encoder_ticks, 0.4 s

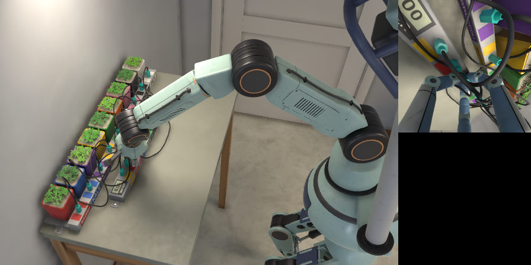R joints -14 40 79 -35 47 95, 617 61 900, 26 -34 -91, 47 -77 42, 7, tips 0 -12 145, 10 7 146, -9 4 144. Torso joints 250. Base. Camera 214 810 1909, 16 -65 -74, -97 -23 0
1886,2503,2950,1647,2583,3131,7,0,-12,145,10,7,146,-9,4,144,250,0,0,2048

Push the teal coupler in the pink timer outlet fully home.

1889,2538,2910,1665,2610,3104,40,0,21,121,-28,-16,105,27,-15,107,250,0,0,2048
